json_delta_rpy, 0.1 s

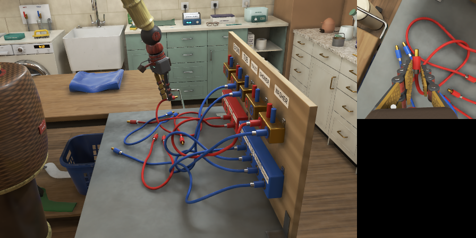R 632 342 131, 19 11 -98, 49 -87 0, 16. Base. Camera 593 -995 664, 5 90 -44, 100 -8 -4

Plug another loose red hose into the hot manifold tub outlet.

{"arm": {"position": {"x": 19.9, "y": -10.0, "z": -0.8}, "rotation": {"roll": 0.5, "pitch": -0.1, "yaw": -5.5}, "grip": 0.00}}
